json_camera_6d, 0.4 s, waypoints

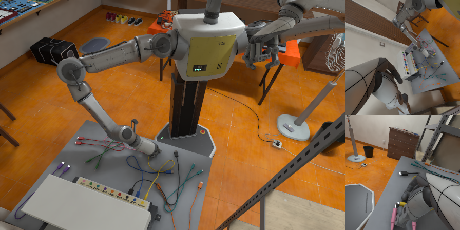R -108 189 1045, 7 38 92, 90 37 -22, 9, tips 17 33 122, 18 69 123, 7 47 80, -11 43 71. L 284 -149 613, 7 94 34, 100 -8 2, 17, tips 16 -28 122, 17 -74 123, 7 -47 80, -11 -44 71. Base. Camera 923, 4 -65 -76
{"right": {"position": [-0.108, 0.189, 1.045], "rotation": [0.423, -0.848, 0.318, 0.903, 0.366, -0.224], "gripper": 0.009, "thumb": [0.017, 0.033, 0.122], "index": [0.018, 0.069, 0.123], "middle": [0.007, 0.047, 0.080], "ring": [-0.011, 0.043, 0.071]}, "left": {"position": [0.284, -0.149, 0.613], "rotation": [-0.051, -0.334, 0.941, 0.996, -0.083, 0.025], "gripper": 0.017, "thumb": [0.016, -0.028, 0.122], "index": [0.017, -0.074, 0.123], "middle": [0.007, -0.047, 0.080], "ring": [-0.011, -0.044, 0.071]}, "base": [0.000, 0.000, 0.000]}

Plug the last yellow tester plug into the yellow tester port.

{"right": {"position": [-0.109, 0.191, 1.047], "rotation": [0.424, -0.849, 0.316, 0.903, 0.368, -0.222], "gripper": 0.000, "thumb": [0.018, 0.049, 0.117], "index": [0.020, 0.055, 0.118], "middle": [0.007, 0.047, 0.076], "ring": [-0.011, 0.043, 0.068]}, "left": {"position": [0.283, -0.148, 0.613], "rotation": [-0.051, -0.335, 0.941, 0.996, -0.083, 0.025], "gripper": 0.016, "thumb": [0.016, -0.028, 0.122], "index": [0.018, -0.074, 0.124], "middle": [0.007, -0.047, 0.080], "ring": [-0.011, -0.044, 0.071]}, "base": [0.000, 0.000, -0.001]}
